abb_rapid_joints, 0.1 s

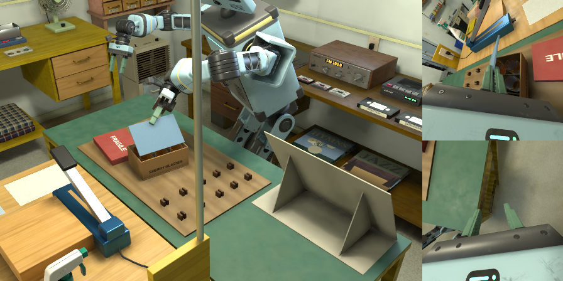R joints 85 68 -56 108 -95 70 -5, 532 -325 131, 38 33 -87, 66 -75 0, 50. L joints 136 39 -126 124 -138 102 73, 536 304 174, 66 60 -45, 10 -67 -74, 3. Torso joints 434. Base. Camera 874 1667 966, -33 -78 -53, -92 39 0
T_ROB_R: MoveAbsJ [84.7,67.9,-55.9,108.4,-95.3,70.1,-4.8], vmax, fine, tool0;
T_ROB_R: g_MoveTo 49.6;
T_ROB_L: MoveAbsJ [135.6,39.0,-125.6,123.8,-138.1,101.8,72.8], vmax, fine, tool0;
T_ROB_L: g_MoveTo 3.0;
Set_torso [434.4];
Set_base [0.0,0.0,0.0];

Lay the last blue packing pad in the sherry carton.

T_ROB_R: MoveAbsJ [84.7,67.9,-55.9,108.4,-95.4,70.1,-4.7], vmax, fine, tool0;
T_ROB_L: MoveAbsJ [135.1,39.4,-126.1,123.7,-139.0,101.5,73.0], vmax, fine, tool0;
T_ROB_L: g_MoveTo 0.1;
Set_base [0.0,0.2,0.0];
